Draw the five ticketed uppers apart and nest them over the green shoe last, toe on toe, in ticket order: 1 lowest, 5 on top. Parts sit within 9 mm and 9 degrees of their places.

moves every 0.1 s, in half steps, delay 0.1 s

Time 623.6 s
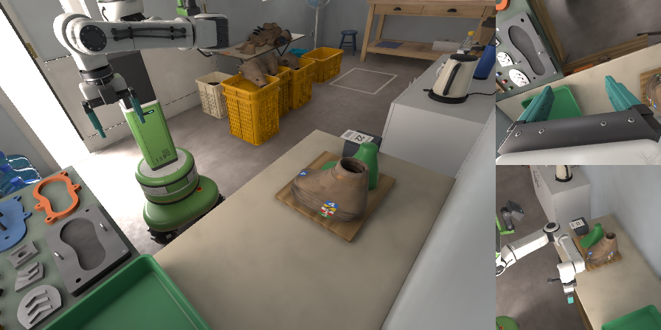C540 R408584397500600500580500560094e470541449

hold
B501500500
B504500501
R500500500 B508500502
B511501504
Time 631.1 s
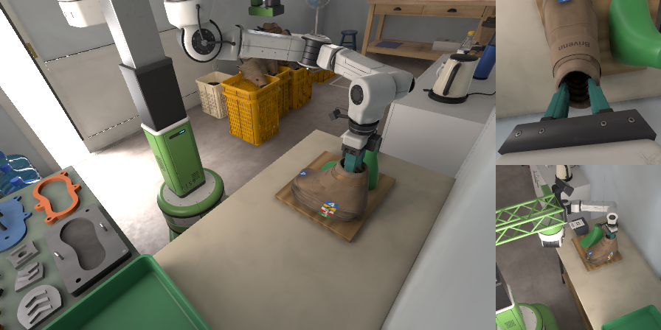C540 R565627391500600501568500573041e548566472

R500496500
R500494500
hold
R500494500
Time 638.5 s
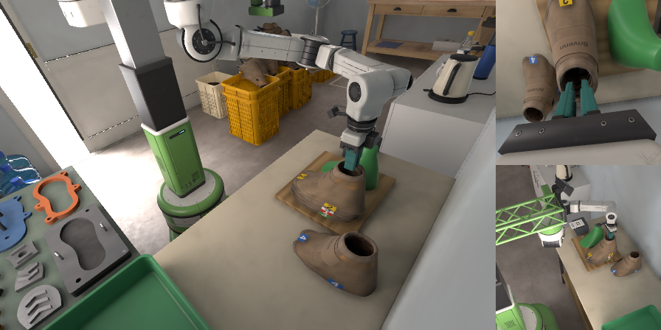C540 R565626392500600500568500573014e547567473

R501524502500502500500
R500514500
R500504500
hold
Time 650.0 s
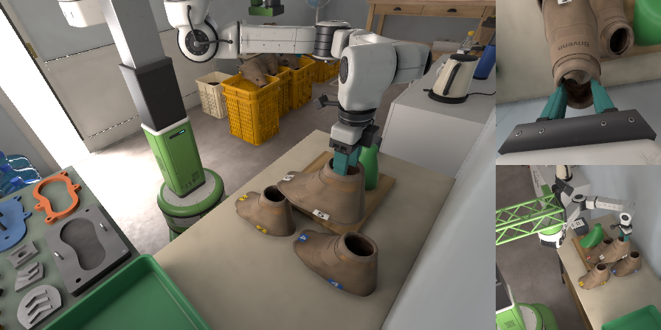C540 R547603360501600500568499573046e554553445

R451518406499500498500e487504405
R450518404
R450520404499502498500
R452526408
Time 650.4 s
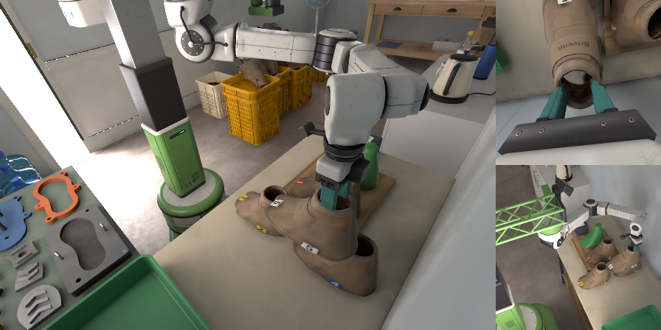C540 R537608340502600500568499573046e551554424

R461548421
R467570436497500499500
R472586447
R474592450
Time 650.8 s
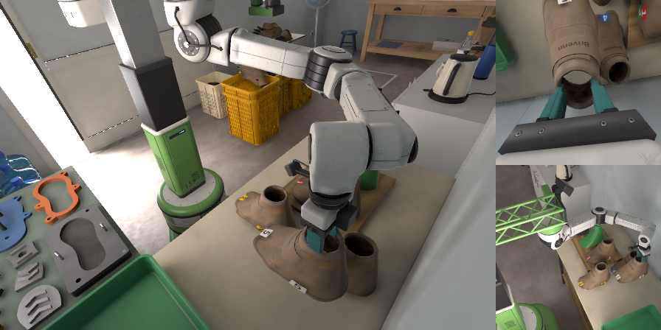C540 R529619324502600499569499573046e544559407

R475594452
R477592456
R483576468
R490560480
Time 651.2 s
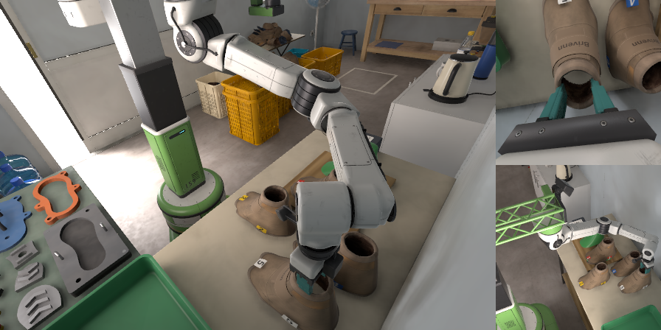C540 R524639314502600499569499572046e535570397

R497538490
R498524496e495504494
R500510500e499498498
hold
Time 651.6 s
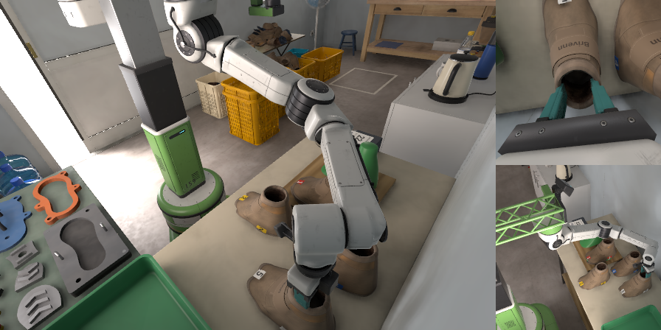C540 R523647312503600499569499572045e532574394

hold
hold
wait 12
R500498500499500498490
R500496500499500498490
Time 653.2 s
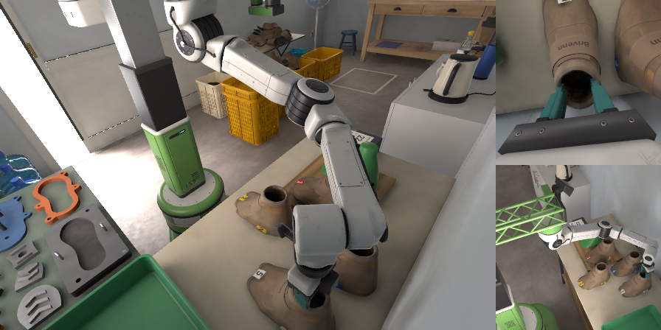C540 R523647312502600499569499573046e531574394

R500496500500500500490
R500496500
R500494500500500500490
R498490501500500500478
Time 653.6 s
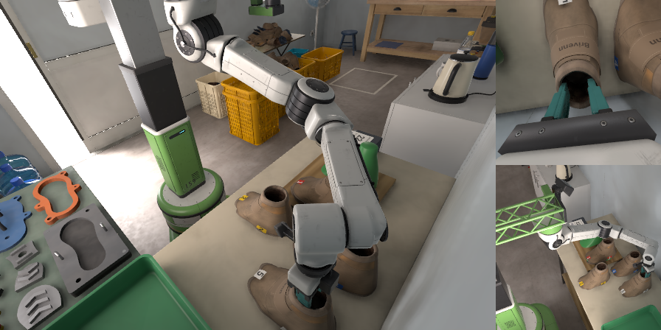C540 R523646312503600499569499573036e532573394

R500470504
R506452511
R517450534
R529464561
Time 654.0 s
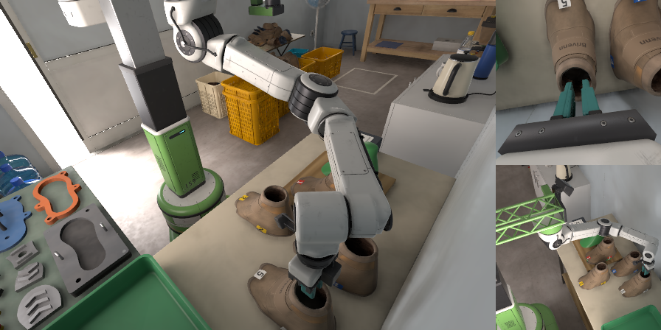C540 R524639314503600498569499573014e534571395

R539478584e549492581
R544488594e547494591
R546492598e542498598
R547492600501500502500e534502600
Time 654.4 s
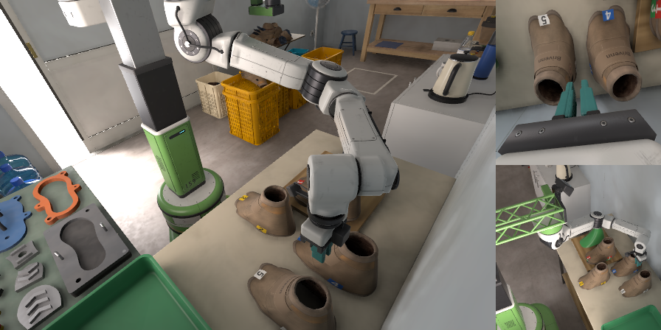C540 R532635331503600498569499573014e543569411

R549492599e527500601
R549492599e521498597
R547494600504500503500e516496600
R547492600e509496596
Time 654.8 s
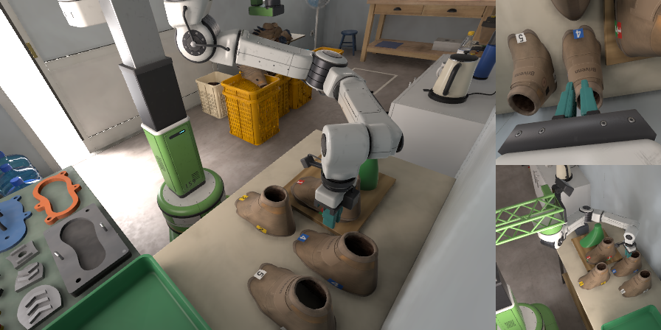C540 R543633352502600499569500573014e549569433

R547492600e503496597
R546492598501498502500e499492598
R548492597e494490593
R548492597e489490591
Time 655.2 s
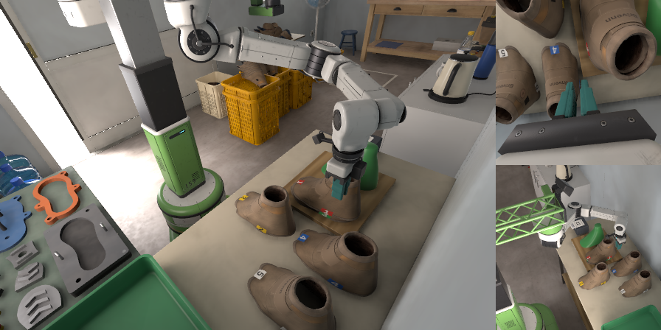C540 R553632373501600499568500573014e550568454

R544494594e485490584
R540498585
R528508558
R516518530
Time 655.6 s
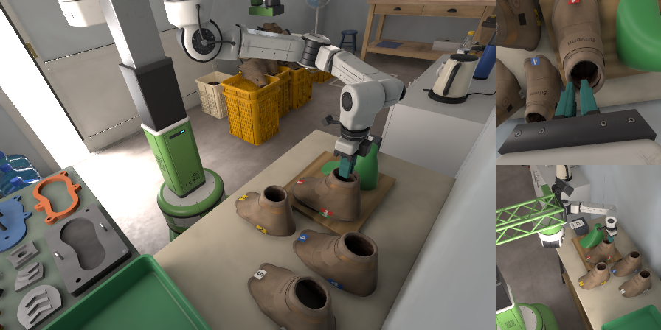C540 R562631392501600499568500573014e547567472

R506514511
R502504504
hold
hold
R500516500501500502538
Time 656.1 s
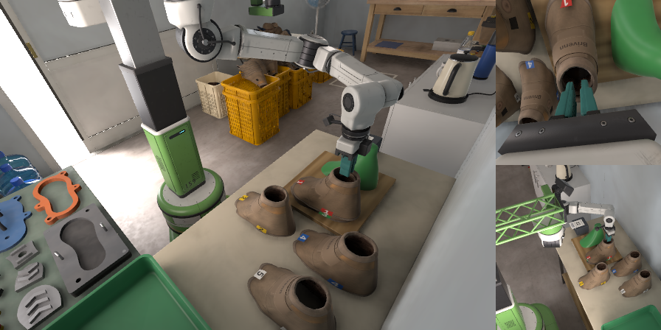C540 R563634395500600500568500573014e546568475

R500530500
R500528500
R500514500
hold
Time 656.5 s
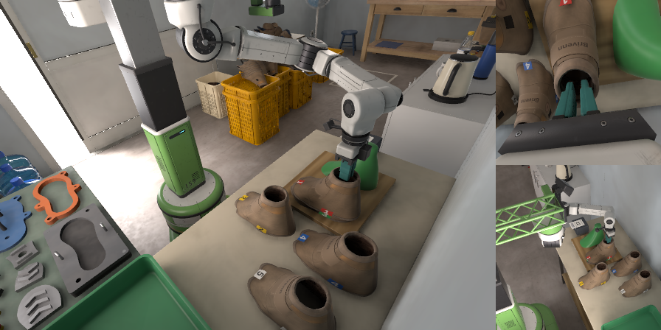C540 R563638395500600500568500573014e545570475

R497498499
hold
R500496500
hold
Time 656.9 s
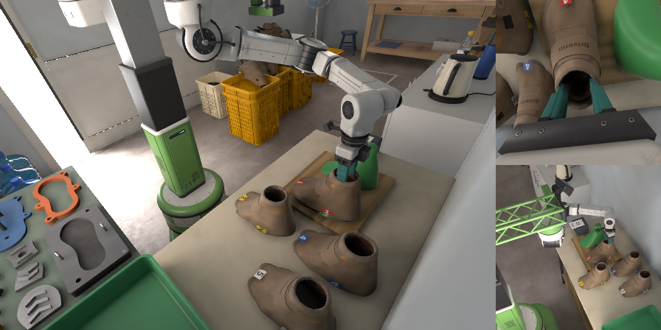C540 R563638394500600500568500573044e545571475

R500496500
R500494500
hold
R498494501
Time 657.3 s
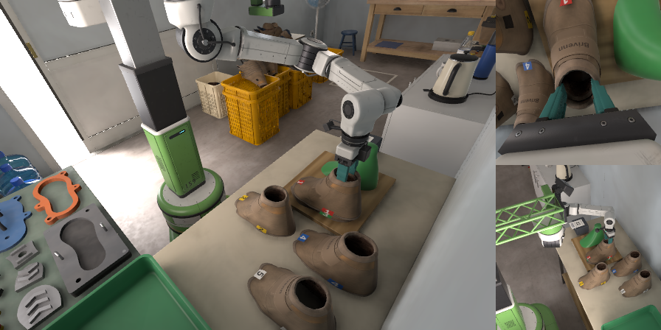C540 R563638394500600500568500573046e545570475

R498492501
R500488500
R500488500
hold
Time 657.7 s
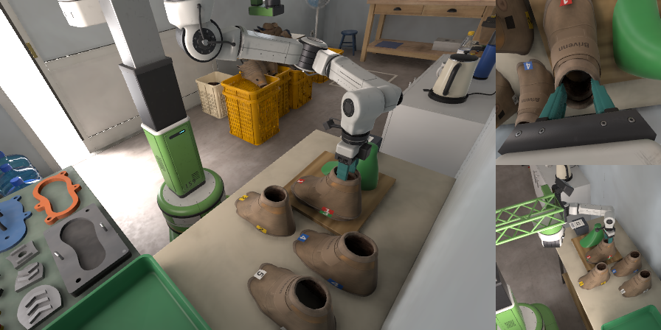C540 R563637395500600500568500573046e546570475

hold
R500498500
hold
R500494500
R500470500e506480499
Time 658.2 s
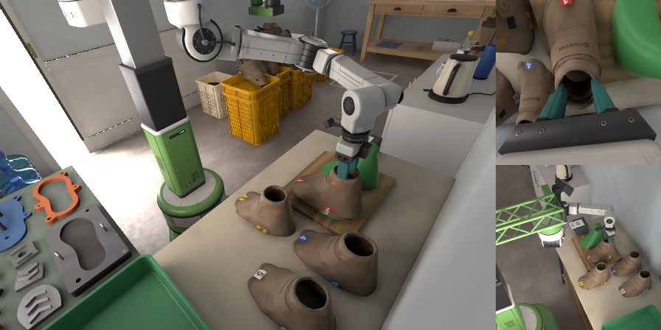C540 R563636395500600500568500573047e546569475

R500442500e510464502
R500412500e513448503
R496396500
R486392494
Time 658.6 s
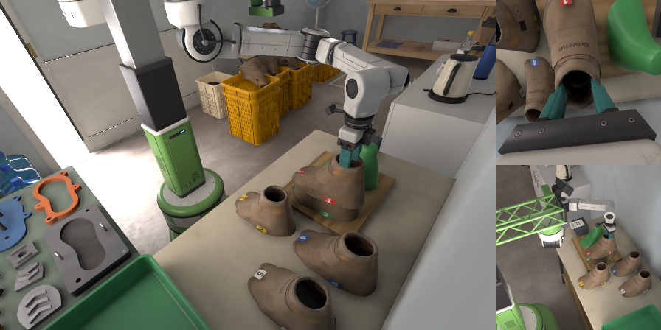C540 R563622394500600500568500573047e547563476

R469402487
R440430475e510480479
R416462464
R402490458
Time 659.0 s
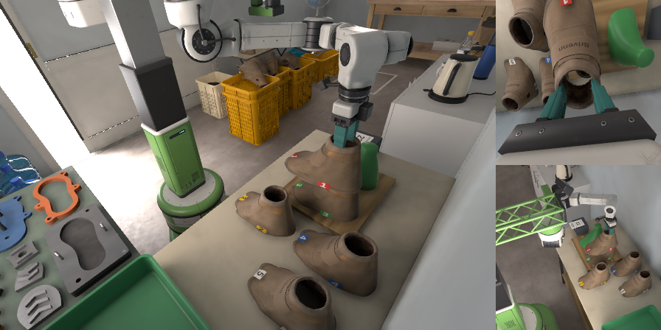C540 R554604391500600500568500573047e549554474

R397504457
R395508458502500499500e513508437
R397510457e512506426
R397510457e509510421
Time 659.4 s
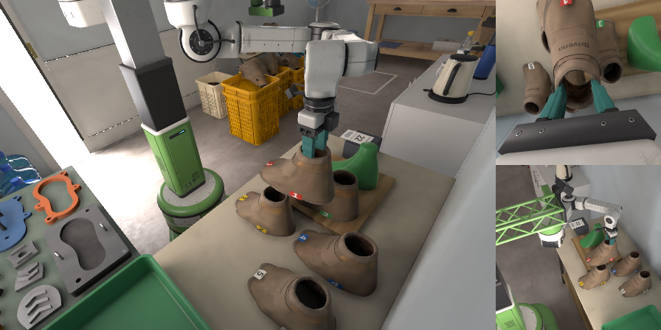C540 R532605382501600501568499573047e552556463

R395510458e504512412
R395508458e501510407
R397510457500502500500
R397510457
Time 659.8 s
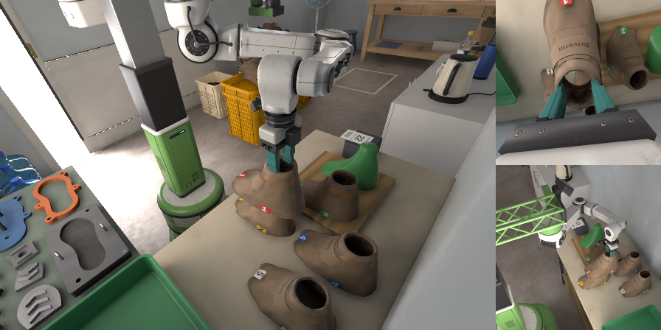C540 R510607373501600501568499573047e553558444

R399516458
R411538463
R424564470
R438582476e471546448
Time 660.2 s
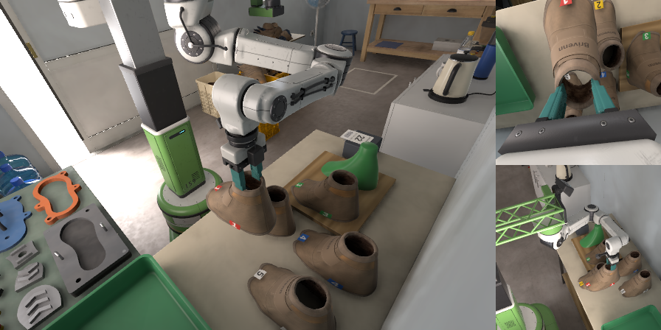C540 R490614364501600501569499573047e549563423

R449594479e471548461
R451598480
R454596481
R464580487
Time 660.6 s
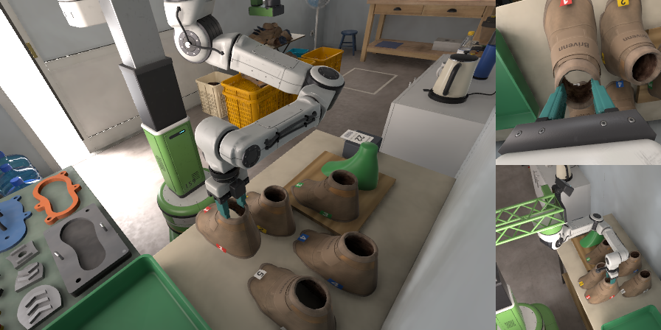C540 R479634360501600501569499573047e542574413

R478562491500502500500
R489542497
R497524499e496508500
R500510500
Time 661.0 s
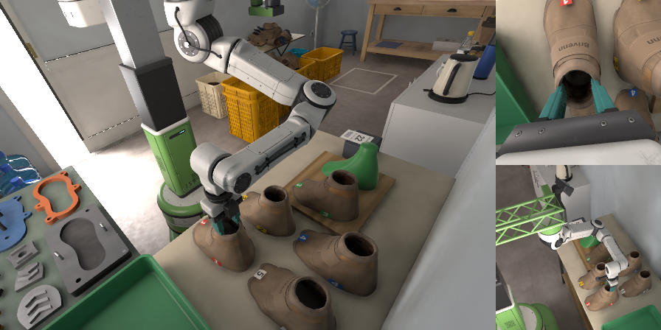C540 R475646358501600501569499572047e537582410

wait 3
R500498500500500500490
hold
hold
R500496500
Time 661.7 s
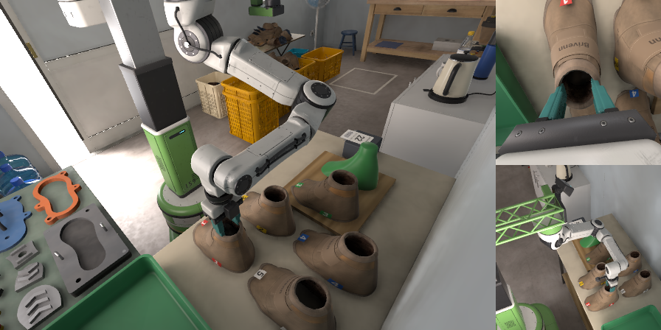C540 R475647358501600501569499572047e537582410

R500494500
R498490501
R498482501498498501500
R501474502
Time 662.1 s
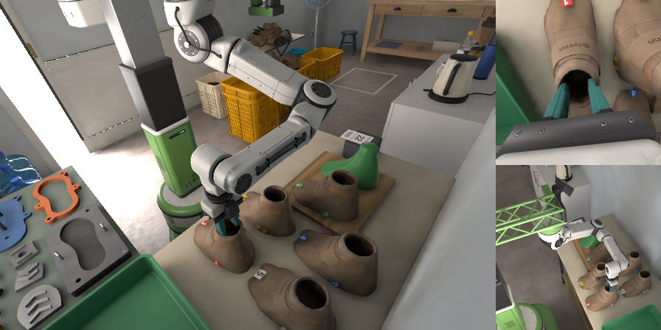C540 R475646358501600501569499572037e538582410

R501480502
hold
hold
hold
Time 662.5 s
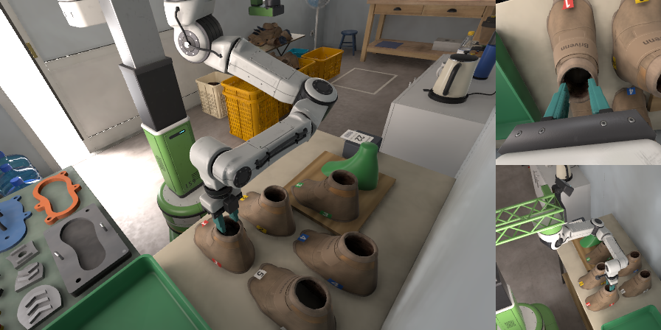C540 R475642358500600500569499573037e538581410

R500500500498500501540
R501500502498500501540
R501500502500500500540
R500500500500500500540
R500498500500500500540
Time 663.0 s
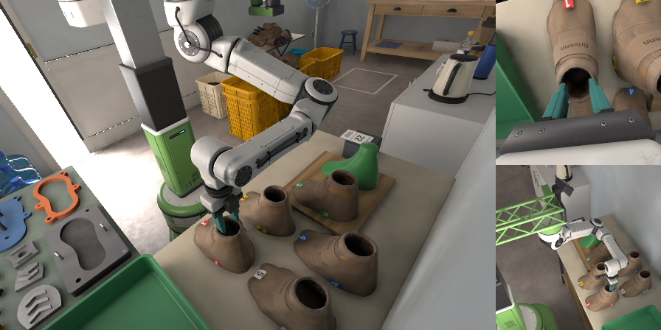C540 R475642358500600500569500573044e539581411

R500498500500500500540
R500500500500500500532
hold
hold
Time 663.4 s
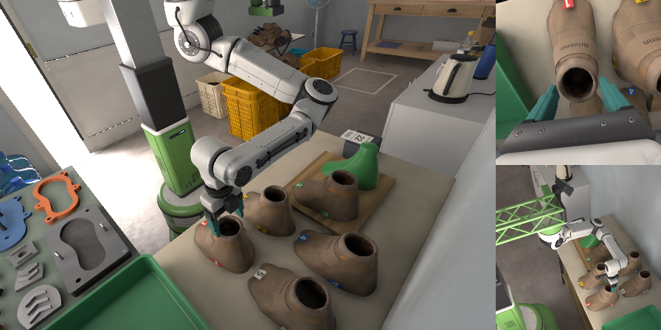C540 R475642358500600500569500573077e539581411

hold
hold
hold
hold
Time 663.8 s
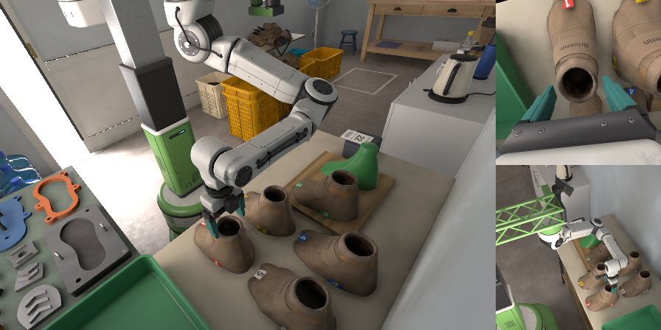C540 R475642358500600500569500573090e539581411

hold
R500520500500502500460
R502536499500502500460e496508502
R502530499500500500460e496506502
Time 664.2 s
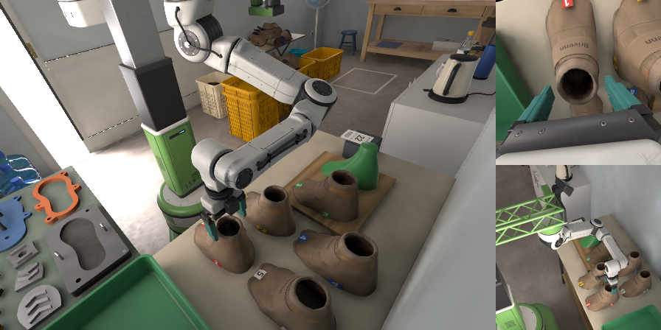C540 R475645358500600500569500572094e538582411

hold
hold
R500498500500500500460
R500498500500500500462
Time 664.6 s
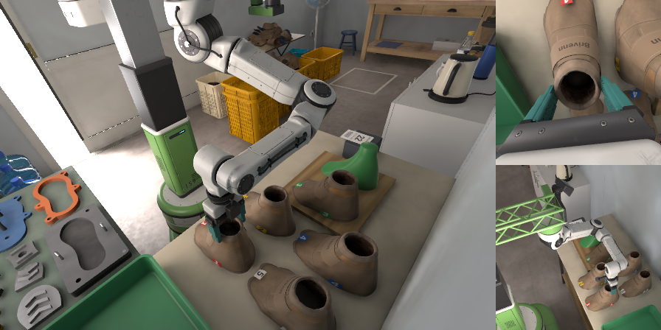C540 R475648358500600500569500572078e538582412

hold
hold
hold
hold
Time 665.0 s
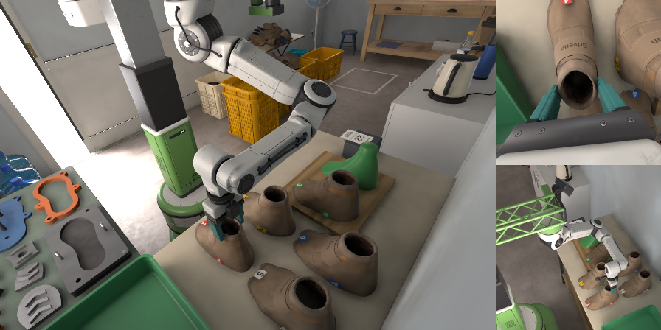C540 R475647358500600500569500572065e538582412

R498498501
R498492501
R500484500
R500474500
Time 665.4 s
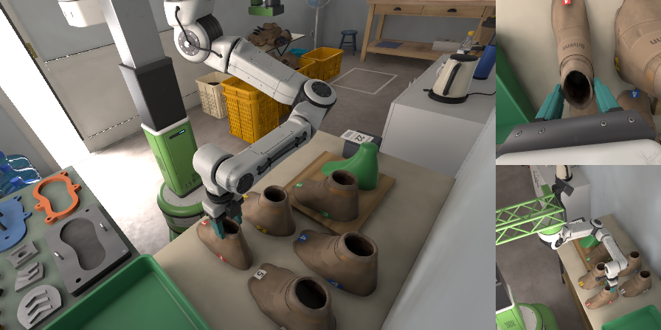C540 R475646358500600500569500572053e538582412

R500468500
R498476501
R500490500
hold
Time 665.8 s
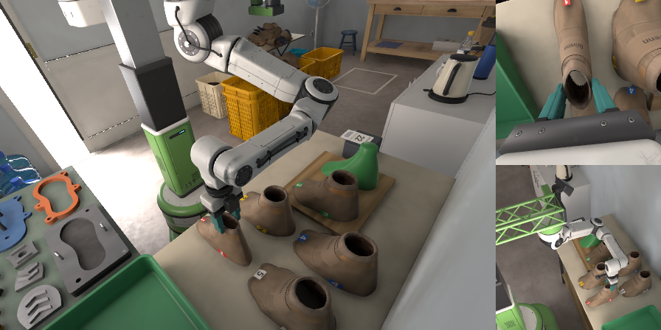C540 R475641358500600500569500572048e539580411

R500498500500500500493
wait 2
R510474506500500500507
R520446512
R532420519e526456520
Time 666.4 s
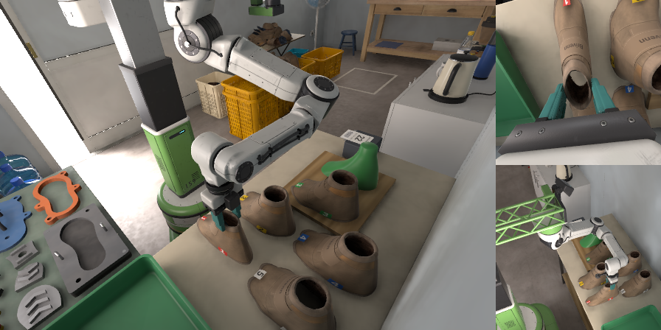C540 R476638359500600500569500572047e539579411

R539408523e532444526
R543400527e533440533
R547404530e530442541
R561422536502500499507
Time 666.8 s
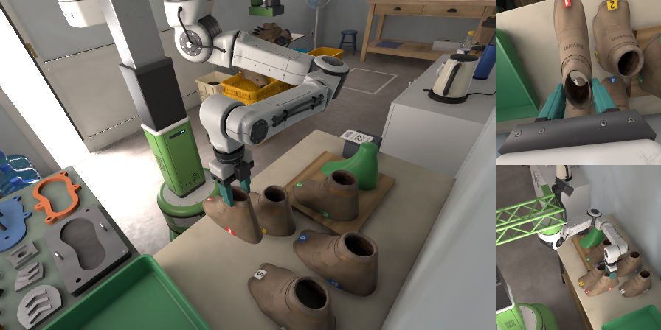C540 R485618364500600499569501572049e546569417

R578444545
R588466553
R593478558
R595482557501500502500e509484622
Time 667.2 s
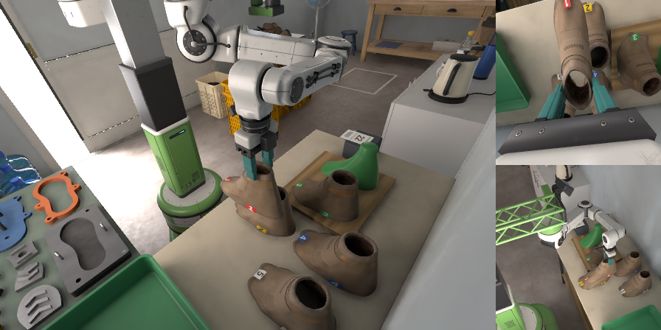C540 R502608374500600500569500572049e552561435

R595482557501500502507e501480614
R595482557500498500500e493480609
R595482557e488484603
R595482557e482486592
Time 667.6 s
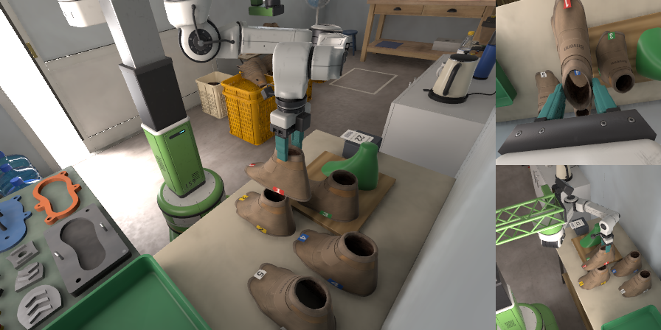C540 R522604386499600500569501573050e552557459

R595482557e480486583
R595482557e478494575
R595482557e477504564
R595482557500498500500
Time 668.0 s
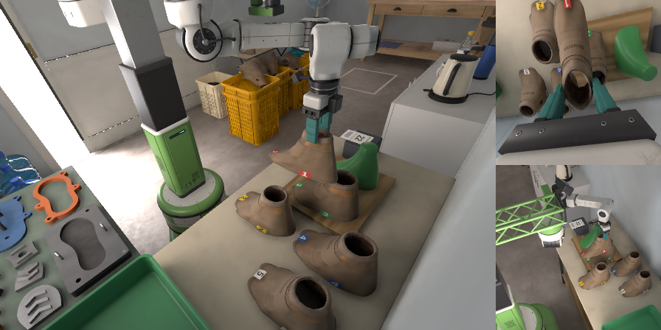C540 R542600398499600500569501573050e548555478

R595480557e480500544
R595482557
R595482557e487498527
R595484557e489498522
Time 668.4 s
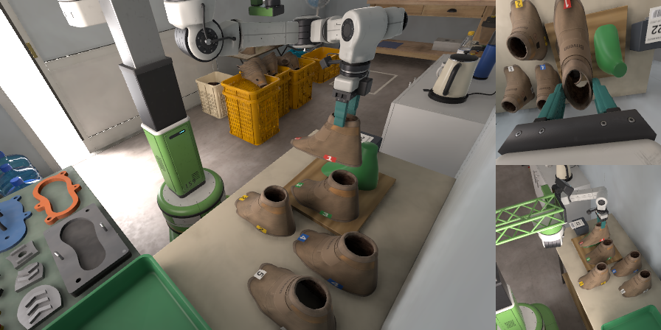C540 R562597410499600500568501573050e544555488

R594490555e493498513
R588516553e493498513
R581544548e495510507
R565570538e495524503
